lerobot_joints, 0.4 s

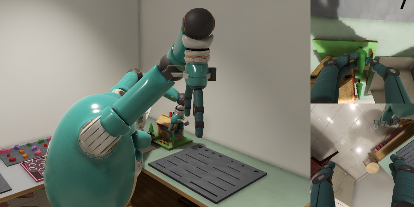R joints 143 16 84 86 49 115 3, 307 -437 525, 0 0 -100, 0 100 0, 126, tips 0 -75 146, 12 74 147, -12 74 147. L joints 55 101 -67 100 -87 77 -126, 323 556 82, -20 15 -97, -76 -64 6, 15, tips 0 14 145, 12 -17 146, -12 -18 146. Torso joints 474. Base. Camera 200 -1184 789, 1 96 -28, 100 -1 0
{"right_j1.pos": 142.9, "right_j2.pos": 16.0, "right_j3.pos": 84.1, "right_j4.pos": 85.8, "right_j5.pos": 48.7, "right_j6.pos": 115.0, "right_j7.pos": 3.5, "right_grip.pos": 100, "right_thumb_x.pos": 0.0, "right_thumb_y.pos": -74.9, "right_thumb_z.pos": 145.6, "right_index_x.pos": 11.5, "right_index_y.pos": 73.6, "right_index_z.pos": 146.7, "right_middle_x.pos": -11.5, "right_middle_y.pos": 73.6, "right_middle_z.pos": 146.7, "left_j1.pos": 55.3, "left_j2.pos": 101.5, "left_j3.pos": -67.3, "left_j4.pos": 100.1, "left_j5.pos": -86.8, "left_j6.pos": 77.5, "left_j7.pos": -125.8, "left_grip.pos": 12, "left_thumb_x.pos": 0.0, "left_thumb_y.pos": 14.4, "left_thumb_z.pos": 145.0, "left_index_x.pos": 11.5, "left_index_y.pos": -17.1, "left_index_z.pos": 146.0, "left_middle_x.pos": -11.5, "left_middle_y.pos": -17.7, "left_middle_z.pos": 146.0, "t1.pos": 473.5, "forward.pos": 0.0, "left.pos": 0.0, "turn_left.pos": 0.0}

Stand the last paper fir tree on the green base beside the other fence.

{"right_j1.pos": 142.9, "right_j2.pos": 15.9, "right_j3.pos": 84.0, "right_j4.pos": 85.8, "right_j5.pos": 48.6, "right_j6.pos": 115.0, "right_j7.pos": 3.5, "right_grip.pos": 100, "right_thumb_x.pos": 0.0, "right_thumb_y.pos": -74.9, "right_thumb_z.pos": 145.6, "right_index_x.pos": 11.5, "right_index_y.pos": 73.6, "right_index_z.pos": 146.8, "right_middle_x.pos": -11.5, "right_middle_y.pos": 73.6, "right_middle_z.pos": 146.8, "left_j1.pos": 54.9, "left_j2.pos": 101.6, "left_j3.pos": -67.2, "left_j4.pos": 99.5, "left_j5.pos": -85.6, "left_j6.pos": 76.8, "left_j7.pos": -126.7, "left_grip.pos": 0, "left_thumb_x.pos": 0.0, "left_thumb_y.pos": 12.2, "left_thumb_z.pos": 144.2, "left_index_x.pos": 11.5, "left_index_y.pos": -15.7, "left_index_z.pos": 145.4, "left_middle_x.pos": -11.5, "left_middle_y.pos": -14.2, "left_middle_z.pos": 145.1, "t1.pos": 473.5, "forward.pos": 0.1, "left.pos": 0.0, "turn_left.pos": 0.0}
